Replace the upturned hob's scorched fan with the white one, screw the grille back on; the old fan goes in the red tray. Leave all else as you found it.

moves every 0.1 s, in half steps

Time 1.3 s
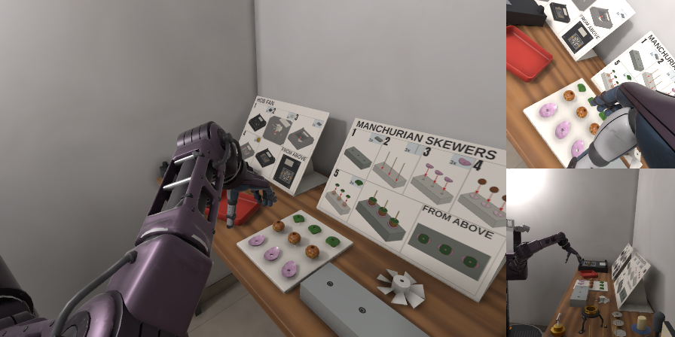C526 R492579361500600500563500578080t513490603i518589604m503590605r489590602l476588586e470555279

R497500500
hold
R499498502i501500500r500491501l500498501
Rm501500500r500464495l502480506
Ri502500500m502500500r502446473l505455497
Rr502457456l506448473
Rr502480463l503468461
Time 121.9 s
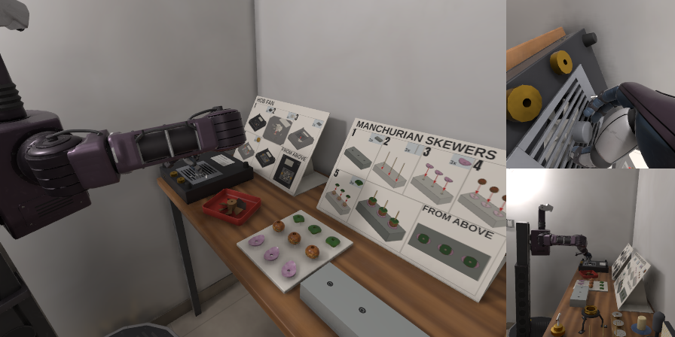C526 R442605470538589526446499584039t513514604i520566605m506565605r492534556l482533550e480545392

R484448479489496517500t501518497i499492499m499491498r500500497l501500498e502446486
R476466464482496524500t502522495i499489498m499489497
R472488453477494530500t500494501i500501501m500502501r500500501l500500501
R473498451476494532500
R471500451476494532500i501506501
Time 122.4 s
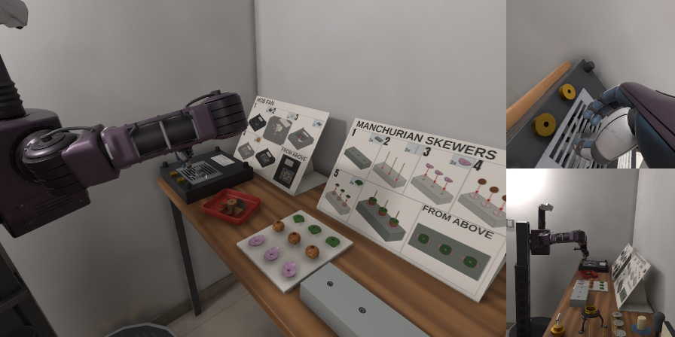C526 R435599459515598511442500581030t513519604i519562605m505562605r492534555l482533550e482536387

R469500450476494532500t499493501
R476498461481496526500m500501500
R487498481
hold
R497500500499500502500
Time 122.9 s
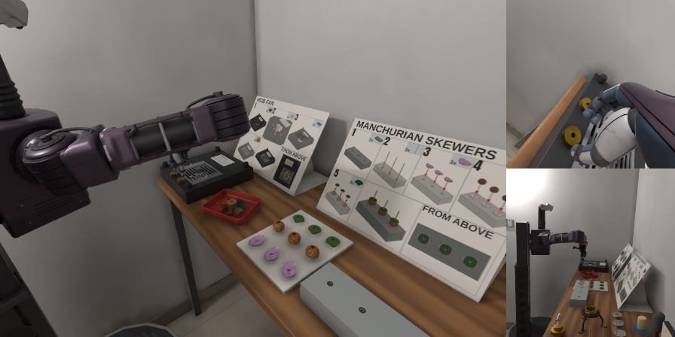C526 R431599452501600500440500580036t513515605i520563605m505563605r492534555l482533550e483536383

R497500500
hold
R497504500
R497518500
R494530500498498499500
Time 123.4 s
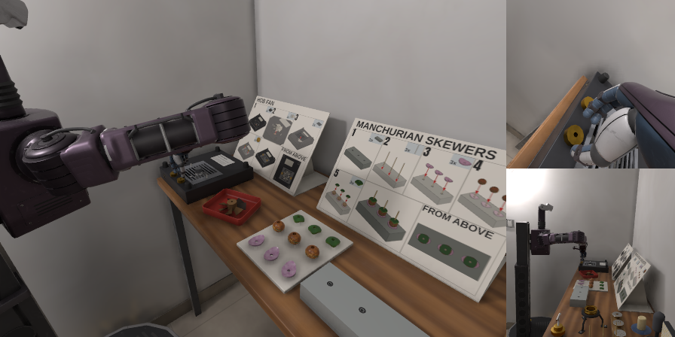C526 R431602452500600500440500580036t513515605i520563605m505563605r492534555l482533550e483537383

R496534499
R497530500e498510509
R497522500
R497512500
hold
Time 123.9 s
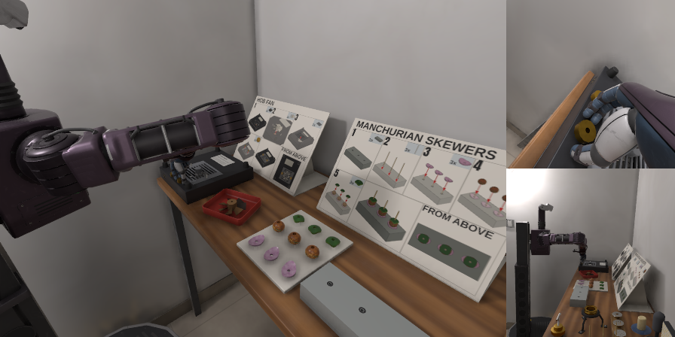C526 R431607452500600499439501579036t513515605i520563605m505563605r492534555l482533550e483540385

hold
hold
Rt500512500i500488500m500488500
Rt500505500i500498500m500498500
Rt500504500i500497500m500497500
Rt500502499i499498499m500498499
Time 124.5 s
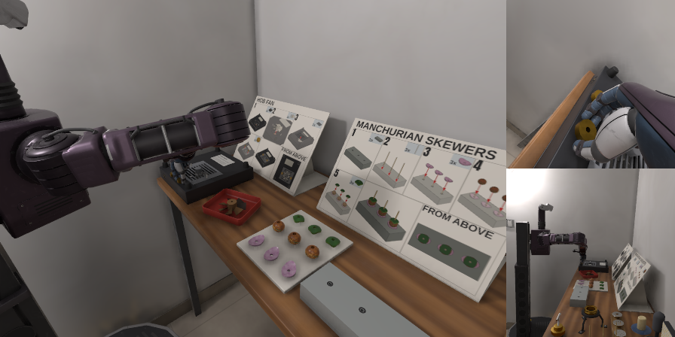C526 R431607452500600499439501580025t512521605i520559605m505559605r492534555l482533550e483540385

Rt501509498i499493499m500493499r500500499l500500499
Rt501515496i499491498m500491497r500500497l501500498
Rt502518495i499491498m500491497
Rl501500498
Rr500500498l501500498
Rt501512497i499495499m499494498r500500498
